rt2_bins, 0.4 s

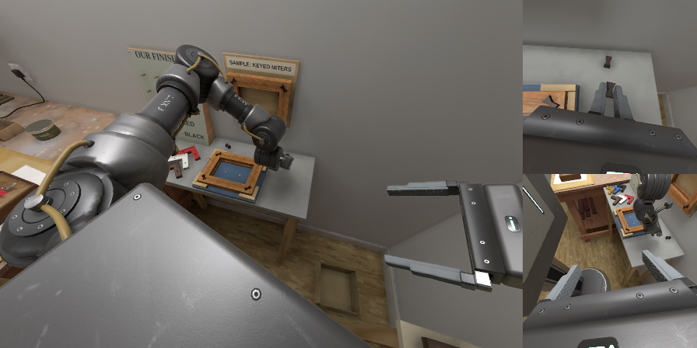R 326 -75 343, -8 79 -61, 97 21 14, 110. L 579 246 72, 67 6 -74, 9 -100 0, 15. Camera 113 42 611, 52 35 -78, 55 -83 0

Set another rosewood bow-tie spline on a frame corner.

0 128 128 128 128 128 128 0 62 148 129 128 130 77 255
